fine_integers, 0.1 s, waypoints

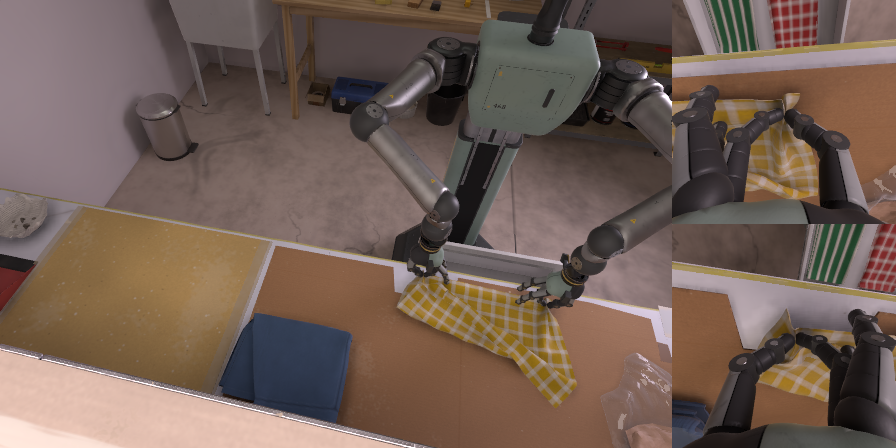R 545 -186 896, 1 -2 -100, -23 97 -2, 0, tips 0 3 142, 23 77 145, 0 20 145, -23 78 145. L 547 187 880, 0 -2 -100, 13 99 -2, 0, tips 0 10 144, 23 -78 145, 0 -7 147, -23 -78 145. Base. Camera 1230 -285 1979, -59 -14 -79, -23 97 1
54511,-18601,89596,-3610,31110,-321,0,0,341,14162,2303,7748,14519,0,1996,14470,-2303,7780,14495,54669,18743,88013,2026,31292,-322,0,0,953,14443,2303,-7829,14494,0,-718,14708,-2303,-7796,14471,0,0,0

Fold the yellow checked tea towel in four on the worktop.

54538,-18653,91226,-3960,30756,278,0,0,1863,13118,2303,7801,14462,0,-1024,13085,-2303,7798,14468,54623,18781,91243,2010,31398,-275,0,0,-1352,13143,2303,-7850,14496,0,2962,12252,-2303,-7782,14475,-23,28,1
